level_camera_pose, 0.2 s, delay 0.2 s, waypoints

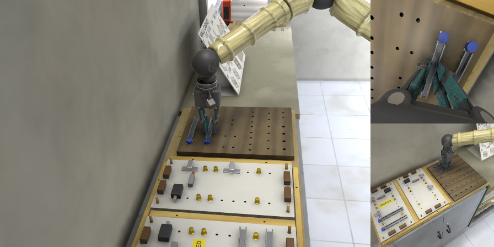R 21 724 1160, 1 100 0, -98 1 18, 17. Base. Camera 777, -4 52 85, 100 9 0
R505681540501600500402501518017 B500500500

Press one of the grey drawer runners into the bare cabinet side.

R505676540500600500402500519000
